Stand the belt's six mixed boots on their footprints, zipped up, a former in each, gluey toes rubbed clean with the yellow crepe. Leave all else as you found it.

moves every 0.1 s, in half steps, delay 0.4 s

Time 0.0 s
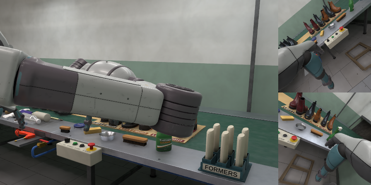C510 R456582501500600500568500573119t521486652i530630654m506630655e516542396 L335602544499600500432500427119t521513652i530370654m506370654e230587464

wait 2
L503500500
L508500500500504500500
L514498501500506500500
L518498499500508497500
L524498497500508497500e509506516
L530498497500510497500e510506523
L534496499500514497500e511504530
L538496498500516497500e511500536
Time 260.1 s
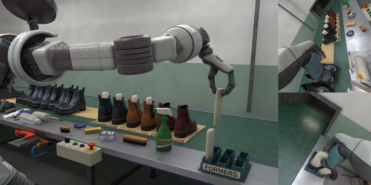C510 R586543526498599511584507447022t522538652i530581654m506579654e492508444 L326555711502596527400501505061t521483653i530402655m506402654e209513636

R443502622500502503500e533462575
R443500622501504501500e532464579
R442500623e530462586
R442502623500502500500e527460592
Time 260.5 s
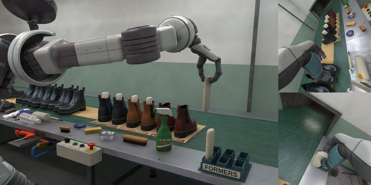C510 R575537549499599510584506446022t522538652i530581654m506579654e499500456 L326555711502596527400501505061t521483653i530402655m506402654e209513636

R443502622500502500500e524460597
R443502622e521464603
R442502620500502500500e516468604
R442502620500502500500e512470608
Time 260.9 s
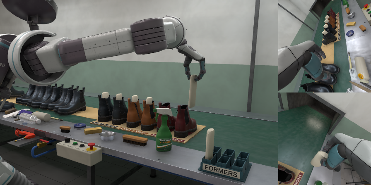C510 R564538574500599510583506444022t522538652i530581654m506579654e505492474 L326555711502596527400500505061t521483653i530402655m506402654e209513636

R445500621501504501500e508474612
R447500614e504482605
R451502601e500488598
R461500585500502500500e496490582
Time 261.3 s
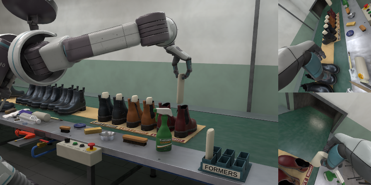C510 R552538599500599510582506443022t522538652i530581654m506579654e509485496 L326555711502596527400500505061t521483653i530402655m506402654e209513636

R469502566e495494569
R478500547e496498549
R486500532i499493498m501495498e496494531
R492500518e497494514
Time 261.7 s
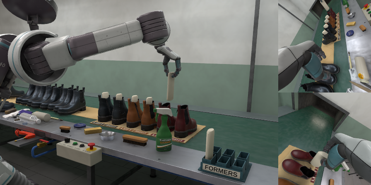C510 R542539621500599510581506441022t522538652i530581654m506579654e510482516 L326555711502596527400500505061t521483653i530402655m506402654e209513636

Re498496507
hold
hold
hold
